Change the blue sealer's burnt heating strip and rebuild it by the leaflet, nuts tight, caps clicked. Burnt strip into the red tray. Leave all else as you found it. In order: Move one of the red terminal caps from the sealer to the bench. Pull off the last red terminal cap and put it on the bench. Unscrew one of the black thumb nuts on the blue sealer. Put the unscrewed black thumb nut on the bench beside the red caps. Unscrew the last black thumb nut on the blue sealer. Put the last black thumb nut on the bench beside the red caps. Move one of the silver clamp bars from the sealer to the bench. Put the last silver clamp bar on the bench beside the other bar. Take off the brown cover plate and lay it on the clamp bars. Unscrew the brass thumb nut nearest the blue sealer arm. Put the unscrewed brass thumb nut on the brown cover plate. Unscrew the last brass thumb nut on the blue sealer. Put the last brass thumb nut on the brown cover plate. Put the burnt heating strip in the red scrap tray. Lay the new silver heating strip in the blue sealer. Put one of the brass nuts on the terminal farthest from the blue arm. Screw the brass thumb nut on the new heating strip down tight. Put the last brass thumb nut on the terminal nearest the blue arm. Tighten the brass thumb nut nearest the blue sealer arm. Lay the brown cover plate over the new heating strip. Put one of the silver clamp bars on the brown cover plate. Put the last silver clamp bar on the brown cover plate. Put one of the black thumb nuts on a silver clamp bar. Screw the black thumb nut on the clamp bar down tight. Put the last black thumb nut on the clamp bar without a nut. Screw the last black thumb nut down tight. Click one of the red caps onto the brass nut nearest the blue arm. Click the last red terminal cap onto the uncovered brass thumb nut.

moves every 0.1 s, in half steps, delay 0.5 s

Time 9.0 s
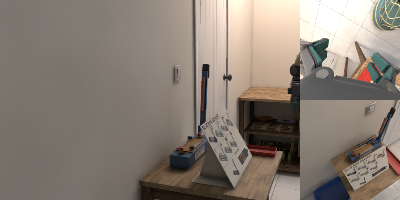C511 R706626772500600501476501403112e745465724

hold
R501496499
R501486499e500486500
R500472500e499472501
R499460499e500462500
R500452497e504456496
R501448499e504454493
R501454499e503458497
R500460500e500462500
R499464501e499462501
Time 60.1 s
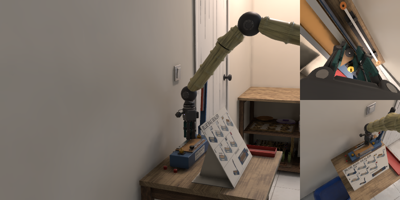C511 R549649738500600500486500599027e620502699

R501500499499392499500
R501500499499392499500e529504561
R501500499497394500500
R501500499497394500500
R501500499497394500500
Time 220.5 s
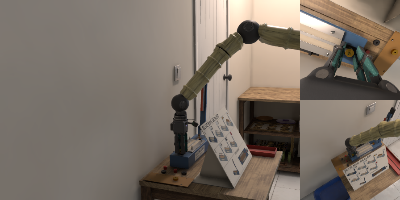C511 R534651687500600500476500403031e621512707

R500500500499400501500
R501498499499406501485
R501498499500432500500e507516517
R501498499500470500500
R500500497500530500500
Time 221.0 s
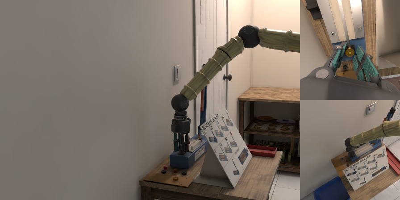C511 R534651688501600500567500426031e624518716

R500500497500582500500
R500500497501602501500e492482479
R500500497501606501500
R501500499500606500500
R500500497500604500500
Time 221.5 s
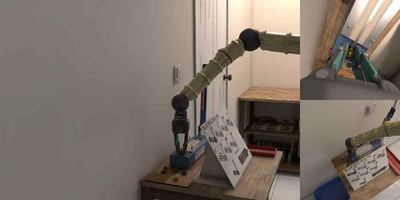C511 R534651688500600500596500474020e625522720

R500500497503604500500e490480469
R500500497503604500500
R500500497500604500500
R500500497501606501500
R500500497501606501500e486480456
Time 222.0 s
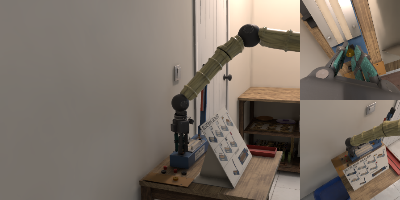C511 R534651688500600500532500405020e623516714

R500500497500604500500
R500500497500604500500
R498498496503604500500e489484453
R498498496503604500500
R498498496500606500500
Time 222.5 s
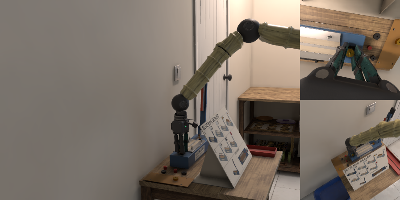C511 R534651688500600500437500422020e620510704

R498498496501606501500
R498498496501604501500
R498498496501604501500e490494448
R498498496501596501500
R498498496501560501500
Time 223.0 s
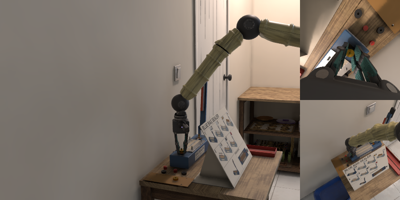C511 R534651688500600500401500512020e617506692

hold
hold
hold
R501498499500500500500
hold
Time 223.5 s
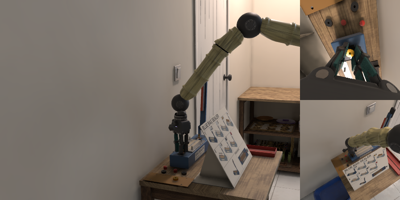C511 R534651688500600500451500587020e614504678

hold
hold
R501498499500500500500
hold
hold
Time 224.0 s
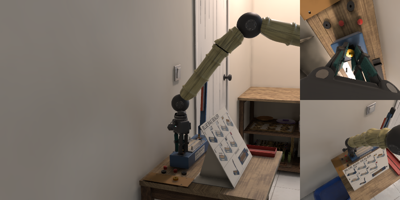C511 R534651688500600500455500589020e614504676

hold
R500498497500496500511
R500498497500484500500
R501498499500450500500
R501498499500416500500
R500500500500402500500e510506555
R500500500499400499500
R501498501499398499500
R501498499497400500500
